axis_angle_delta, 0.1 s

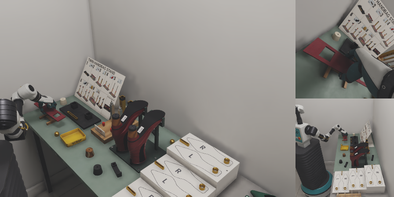R 626 -254 57, 1 0 -100, 55 -84 1, 40, tips 15 20 124, 24 77 125, 6 71 124, -10 40 60, -21 40 55. Base. Camera -993 -519 1076, 83 -20 -52, -23 -97 0

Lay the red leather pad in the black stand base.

position: 0.0 -2.3 2.3; rotation: -0.31 0.44 -0.85 0.7; gripper: 2.5; thumb: 0.1 1.4 -0.3; index: -0.1 -0.9 -0.1; middle: 0.0 -0.4 -0.1; ring: 0.0 0.0 -0.3; little: 0.0 0.0 -0.1
base: 0.0 0.0 0.0
